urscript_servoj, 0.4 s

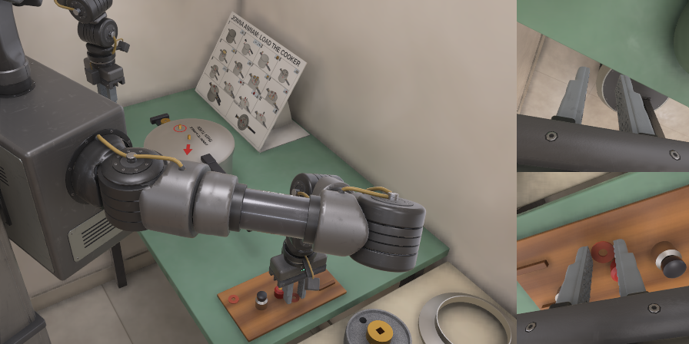R joints 90 65 -120 128 -65 -18 84, 343 -400 43, 0 0 -100, -91 42 0, 24. L joints 115 44 -118 125 -72 9 -16, 439 299 198, 0 0 -100, -7 -100 0, 28. Torso joints 746. Base. Camera -327 -790 988, 63 47 -62, 62 -78 3
servoj([1.5773, 1.1402, -2.0981, 2.2352, -1.1421, -0.3122, 1.4605]) # right
rq_move(200) # right
servoj([2.0005, 0.7665, -2.0541, 2.1760, -1.2588, 0.1544, -0.2820]) # left
rq_move(189) # left
set_torso([0.746])
set_base([0.000, 0.000, 0.0000])

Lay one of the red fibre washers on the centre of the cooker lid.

servoj([1.8572, 1.0301, -2.0651, 2.4042, -1.2966, -0.0824, 1.7612]) # right
rq_move(213) # right
servoj([1.9994, 0.7678, -2.0549, 2.1739, -1.2581, 0.1540, -0.2854]) # left
set_base([0.000, 0.000, -0.0001])
